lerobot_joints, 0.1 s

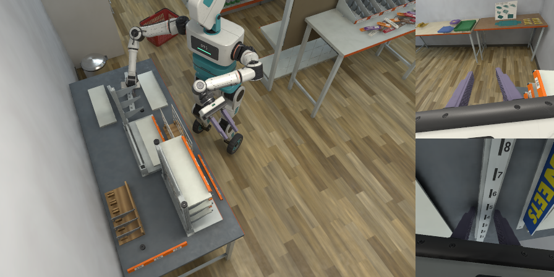R joints 77 53 -122 79 -113 71 -9, 408 -521 23, -14 -49 -86, 77 -60 21, 46. L joints 126 35 -119 73 -122 107 96, 588 483 554, 21 86 -47, 97 -24 0, 54. Torso joints 401. Base. Camera 1268 866 1709, -43 -33 -84, -59 80 -1
{"right_j1.pos": 76.9, "right_j2.pos": 53.3, "right_j3.pos": -121.7, "right_j4.pos": 78.6, "right_j5.pos": -112.7, "right_j6.pos": 70.8, "right_j7.pos": -9.2, "right_grip.pos": 36, "left_j1.pos": 125.7, "left_j2.pos": 34.8, "left_j3.pos": -118.7, "left_j4.pos": 73.1, "left_j5.pos": -122.3, "left_j6.pos": 107.0, "left_j7.pos": 96.2, "left_grip.pos": 42, "t1.pos": 400.9, "forward.pos": 0.0, "left.pos": 0.0, "turn_left.pos": 0.0}

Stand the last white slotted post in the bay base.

{"right_j1.pos": 76.3, "right_j2.pos": 52.7, "right_j3.pos": -121.1, "right_j4.pos": 75.9, "right_j5.pos": -109.8, "right_j6.pos": 70.7, "right_j7.pos": -13.1, "right_grip.pos": 38, "left_j1.pos": 125.8, "left_j2.pos": 34.7, "left_j3.pos": -118.7, "left_j4.pos": 73.0, "left_j5.pos": -122.3, "left_j6.pos": 107.0, "left_j7.pos": 96.2, "left_grip.pos": 42, "t1.pos": 400.8, "forward.pos": 0.1, "left.pos": 0.0, "turn_left.pos": 0.0}
